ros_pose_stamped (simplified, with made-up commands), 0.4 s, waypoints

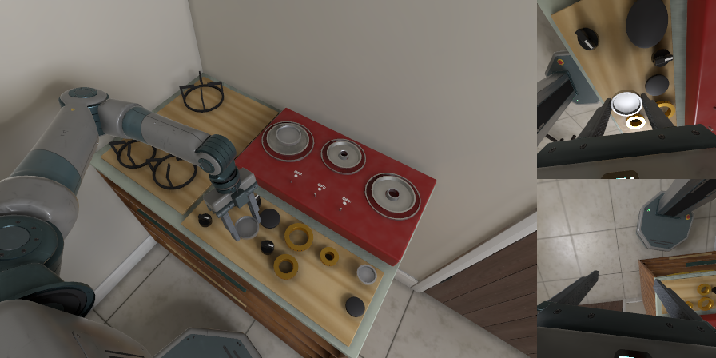R 360 -356 297, -1 0 -100, 0 100 0, 128. L 428 238 81, 2 -30 -95, 100 8 -1, 67. Base. Camera 256 -64 827, 36 43 -83, 77 -64 0
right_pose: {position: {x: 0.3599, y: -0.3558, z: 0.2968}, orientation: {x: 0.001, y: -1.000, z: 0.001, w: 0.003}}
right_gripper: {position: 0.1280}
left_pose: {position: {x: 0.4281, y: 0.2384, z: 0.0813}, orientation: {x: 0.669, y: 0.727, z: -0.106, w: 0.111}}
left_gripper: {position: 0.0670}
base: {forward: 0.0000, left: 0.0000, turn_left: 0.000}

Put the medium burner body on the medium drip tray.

right_pose: {position: {x: 0.3608, y: -0.3563, z: 0.2963}, orientation: {x: 0.001, y: -1.000, z: 0.000, w: 0.003}}
left_pose: {position: {x: 0.5720, y: 0.1682, z: 0.1268}, orientation: {x: 0.571, y: 0.807, z: -0.090, w: 0.125}}
left_gripper: {position: 0.0535}
base: {forward: 0.0000, left: 0.0000, turn_left: 0.001}
